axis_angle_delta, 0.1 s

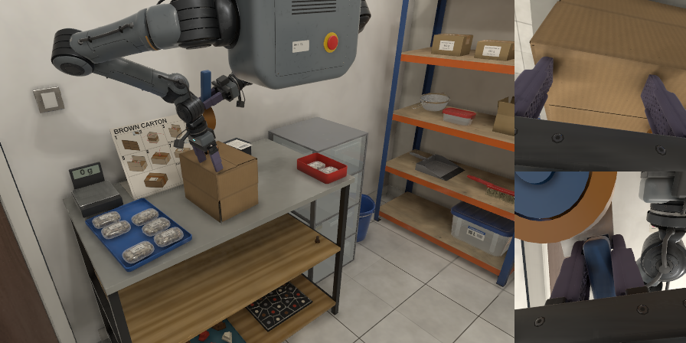R 366 100 390, -5 94 -35, -97 -12 -19, 26. L 261 148 209, 3 -25 -97, 99 13 0, 94. Base. Camera -770 594 714, 76 -47 -44, -54 -84 -3

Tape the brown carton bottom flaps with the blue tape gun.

right position: -3.8 -0.6 -0.3; rotation: 0.08 -0.99 0.10 4.9; gripper: 0.0
left position: 0.0 0.0 -0.4; rotation: 0.74 0.57 0.36 0.2; gripper: 9.4
base: 0.0 0.0 0.0
